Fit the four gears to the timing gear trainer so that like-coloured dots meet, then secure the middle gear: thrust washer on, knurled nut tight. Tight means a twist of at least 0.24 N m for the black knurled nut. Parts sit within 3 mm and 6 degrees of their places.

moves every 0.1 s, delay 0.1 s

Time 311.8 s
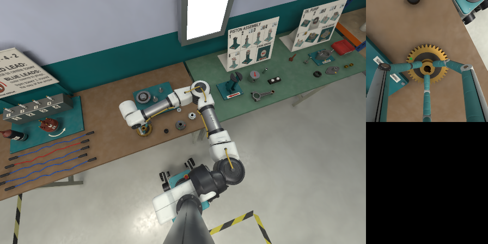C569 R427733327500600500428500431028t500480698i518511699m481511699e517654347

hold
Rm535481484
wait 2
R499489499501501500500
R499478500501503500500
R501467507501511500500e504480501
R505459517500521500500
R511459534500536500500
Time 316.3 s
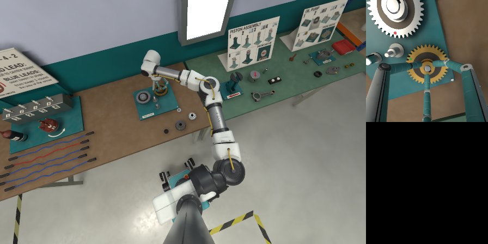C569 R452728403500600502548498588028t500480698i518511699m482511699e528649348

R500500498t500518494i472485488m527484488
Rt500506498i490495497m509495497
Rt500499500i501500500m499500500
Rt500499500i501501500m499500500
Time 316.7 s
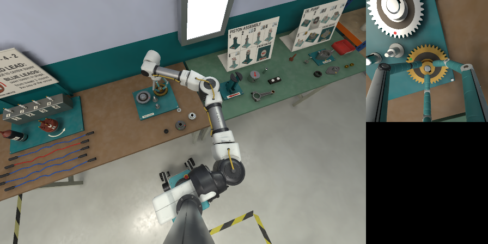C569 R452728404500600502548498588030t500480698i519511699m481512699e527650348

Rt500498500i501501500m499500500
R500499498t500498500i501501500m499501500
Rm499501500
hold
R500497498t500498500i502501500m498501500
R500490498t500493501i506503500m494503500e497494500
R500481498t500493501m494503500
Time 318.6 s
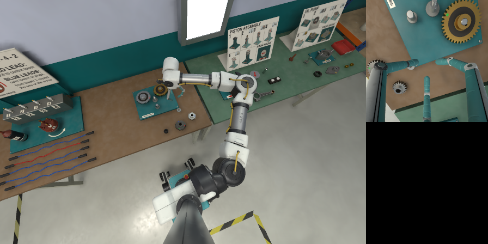C569 R482715377500600502550498586047t500470699i526515699m474515699e569642345

R555499450498502499500
R554501450
R548508455499502499500
R540516463
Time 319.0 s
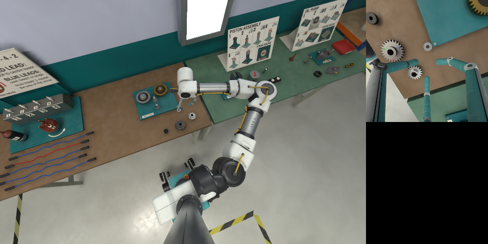C569 R498715363500600501552499586047t500470699i526515699m474515699e589643336

R526522475499501500500
R514524485
R505517493
R501509497
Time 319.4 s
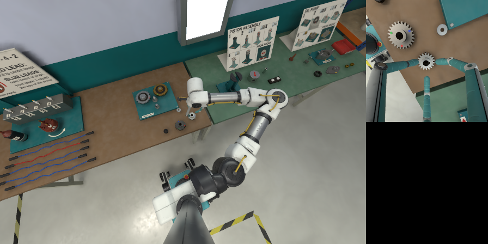C569 R510722352499600501553500585047t500470699i526515699m474515699e599647329

hold
hold
hold
R500507499
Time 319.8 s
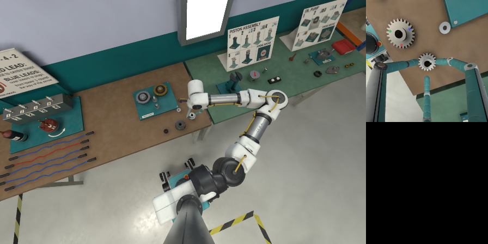C569 R511724351500600500553500585047t500470699i526515699m474515699e600648329

R501516499
R501523499
R500523500e499506500
R500516499
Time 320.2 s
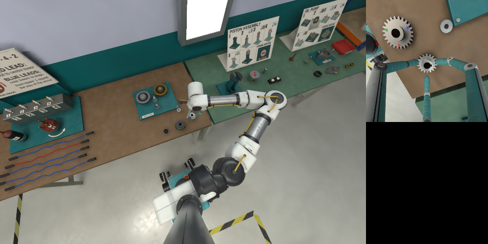C569 R511730351500600500553500585047t500470699i526515699m474515699e600649329

R499508499500500500500
hold
Rt500502500i498499500m502499500
Rt500508500i493496500m507496500
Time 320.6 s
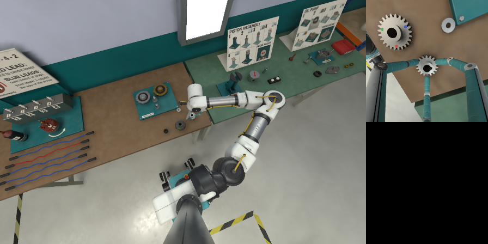C569 R511733352500600500553500585047t500470699i526515699m474515699e599650330

Rt500511500i490494500m510494500
Rt500501500i499500500m501500500
Rt500506499i492495498m508496498
R500498499t500513496i484491494m516491494
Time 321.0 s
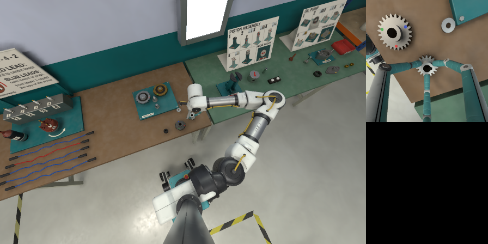C569 R511733352500600500553500585031t500478699i519511699m481511699e599650330

Rt500518494i478487492m522487492
Ri479488492m522487492
Rt500516495i478487492
Rt500516495i478487491m522486491
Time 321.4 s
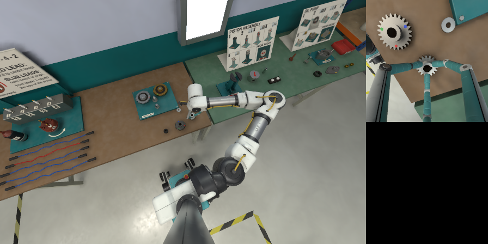C569 R511733352500600500553500585025t500481698i517510699m483510699e600650330

Rt500517495i477487491m523486491
Rt500517494
Rt500518494i476487490m524485490
hold
Ri475486490m525485490
Rt500519493i475486489m525484489
Ri474485489m526484489
R499498498
Rt500519494
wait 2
R500489498
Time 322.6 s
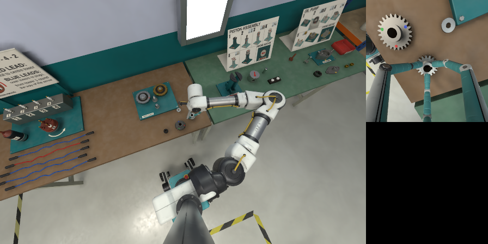C569 R511733352500600500553500585025t500482698i517510699m484510699e599650330

R499479499500497500500
R493469501500489500500
R484465503500477500500
R465470508500464499500
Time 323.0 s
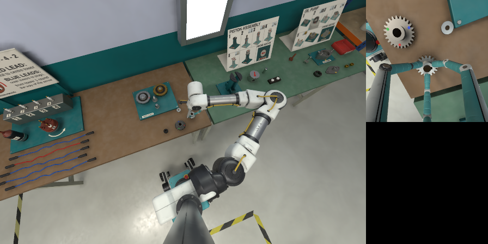C569 R510727352499600500547500588025t500482698i517510699m484511699e599649330

R448478513500453499500e455488529
R434485517500446499500e441489534
R428488518500444500500e435491532
R426488519500443501500i473486489e432493528
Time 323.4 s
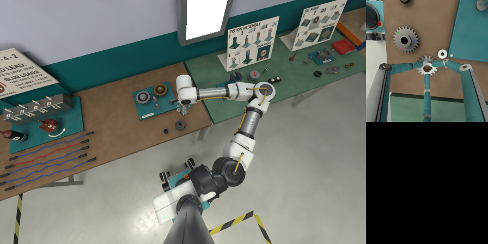C569 R494720356501600499497501600025t500482698i517510699m484511699e586645338

R426489518500443501500e433495523
R427489519501442501500e430498519
R427491519501443501500e431498514
R430492518501444501500
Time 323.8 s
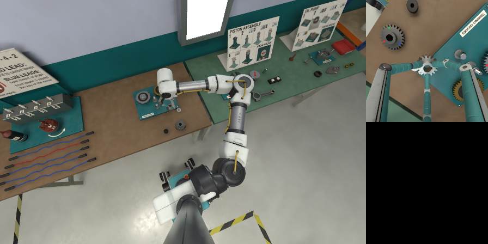C569 R470717363501600499438501578025t500482698i516510699m483511699e563642346

R435495516501447501500
R451500511501456500500
R468504507501468500500
R484504503501482500500
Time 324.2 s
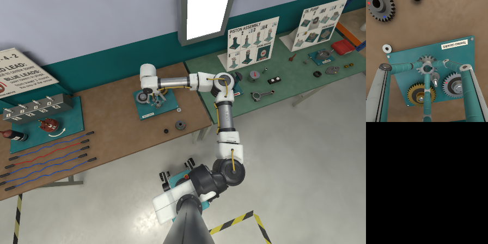C569 R451717368501600499405501532025t500482698i516510699m483511699e542643349

hold
R498499499501497501500
hold
hold
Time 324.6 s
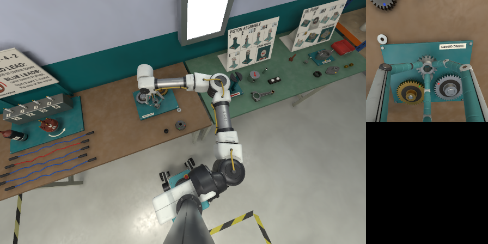C569 R448718369500600500402500521025t500482698i516510699m483511699e538644349

hold
R501501499500504501500
R501503498500506501500
R501506498500506501500
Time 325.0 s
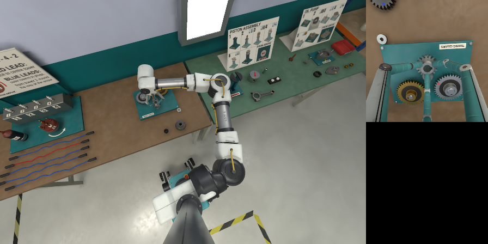C569 R448719369500600500403500523025t500482698i516510699m483511699e539645349

R500507498
R500509498
R500510499
R500511498e499504501
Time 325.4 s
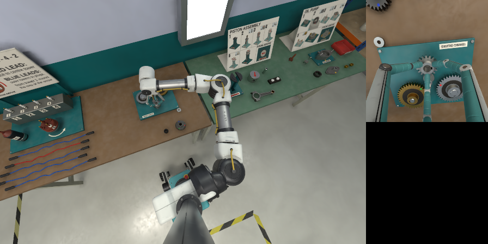C569 R449722369499600500404499527025t500482698i516510699m483511699e539646349

R500512498
R500512498t500518494i473486488m526483488
R500511499
R500507498
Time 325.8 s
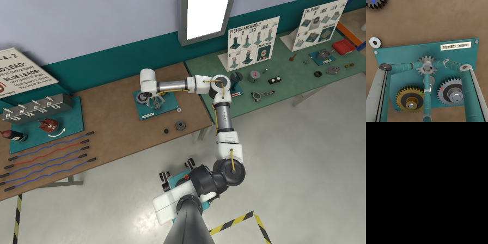C569 R449725369499600500404499527025t500482698i516510698m483510699e540647349

hold
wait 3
R500499499t500509497i486493495m514492495
Rt500499500i500500501m500500501
Ri501500500m499500500
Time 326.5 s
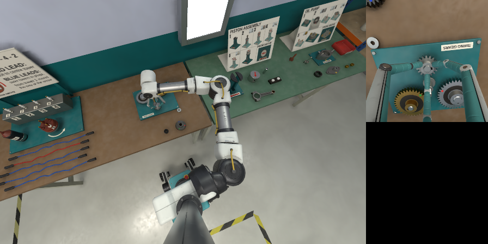C569 R449727369499600500404499527026t500481698i516511699m483511699e540648349

Rt500499500i501501500m499500500
Rt500499500m499500499
hold
R499495498t500495500i504502500m496502500
R499486498t500492501i508504500m494503501
R500475498t500493501i507503500
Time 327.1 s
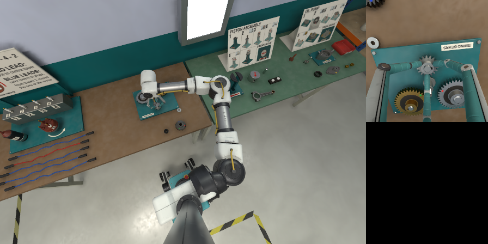C569 R449727369499600500404499527033t500478698i519512699m480512699e540648349

R502463496m497502500
R511464490500504500500t500496500i503501500m497502500
R523474479500511499500e525485498
R537486469500523499500m498501500e539489497
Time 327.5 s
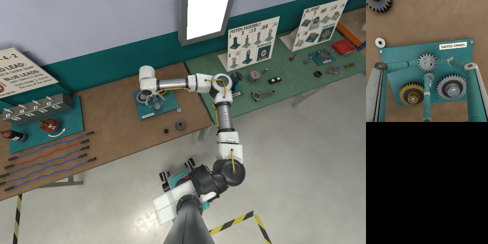C569 R449719368499600500404499527046t500471699i526515699m475515699e541644349

R548494460499536500500e550494495
R554498454499545500500e557496492
R557500452499550500500e559497489
R557501451499552499500
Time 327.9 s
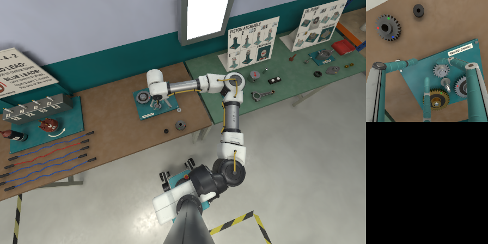C569 R463715357499600501418499558051t500468699i528516699m472516699e556641348

R557501451499553499500
R553505454499553499500
R547512459499553500500
R534520469499547500500e534510487
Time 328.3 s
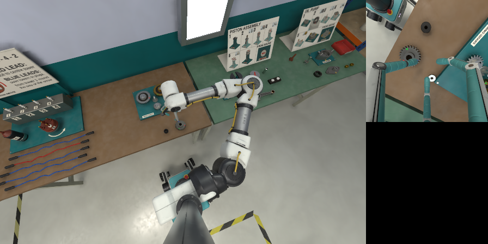C569 R482716342499600501464499593051t500468699i528516699m472516699e574641343

R521524481499538500500e522511491
R509521490499525499500
R502512496499514499500
hold
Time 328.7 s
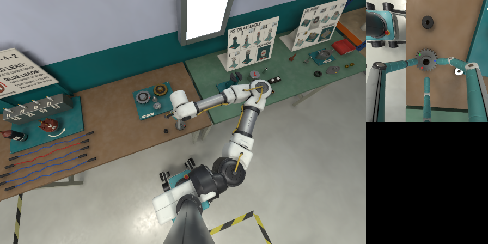C569 R490723334499600501510500599051t500468699i528516699m472516699e582644340

hold
hold
R500499498
R500500498
R499508499
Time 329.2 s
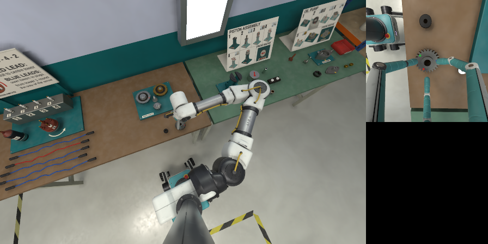C569 R491725334500600500515500599051t500468699i528516699m472516699e581645341

R499516499501500501500
R499522499
R499523499
R499516499
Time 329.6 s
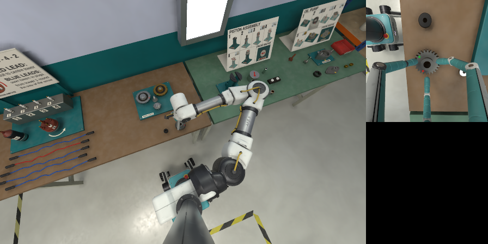C569 R491729334500600500515500599051t500468699i528516699m472516699e582647341

R499509499500500500500
hold
Rt500502500i498499500m502499500
Rt500508500i493496500m507496500
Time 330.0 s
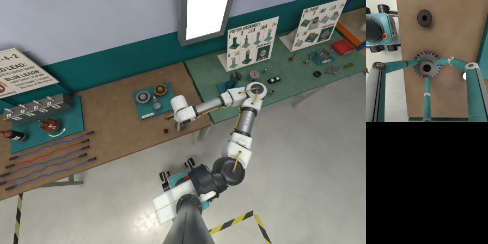C569 R490734335500600500515500599051t500468699i528516699m472516699e581650341

Rt500511500i490494500m510494500
Rt500505500i495497500m504497500
Rt500506499i492495498m508495498
Rt500513496i483490494m517490494
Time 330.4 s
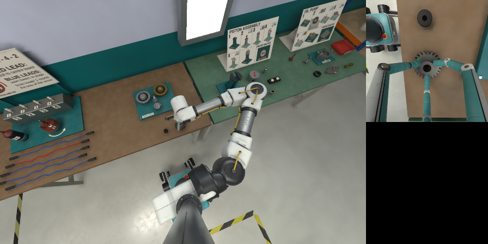C569 R490734335499600500515500599032t500478699i520511699m481511699e581650341

Rt500521493i474485490m526485490
Rm525486490
Rt500516495i480488492m520489492
Rt500514496i481488493
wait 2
R500490499500499500500
R499481499500498500500
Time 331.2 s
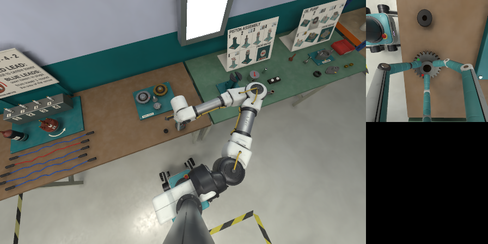C569 R490734334499600500515500599030t500479698i519511699m482510699e581650341

R496470502500492500500t500516495i479487492m521488492
R492465506500485500500t500518494i476486490m524486490
R484468514500473500500t500521493i472484488m526484489e487484504
R476475522500463500500t500522492i471483487m528483487e482486507
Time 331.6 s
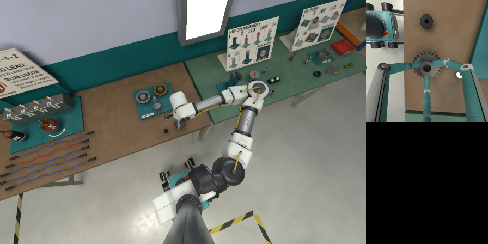C569 R489726336499600500505500600029t500479698i519511699m482511699e581647341

R471483527500452500500e475490509
R469486530501446500500
R469488530501443500500
R470489530501441500500
